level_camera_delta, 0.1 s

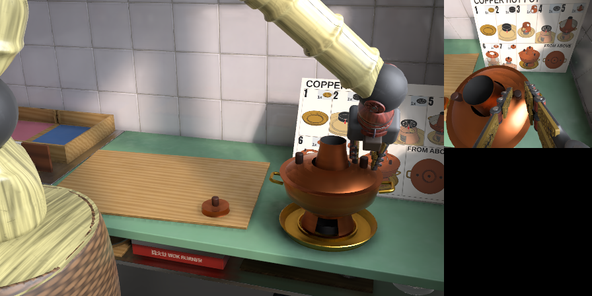R 299 453 1003, 13 75 65, 98 1 -21, 30. Camera 1419, -1 39 92, 100 3 0

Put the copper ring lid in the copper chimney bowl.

R500496498500500500501
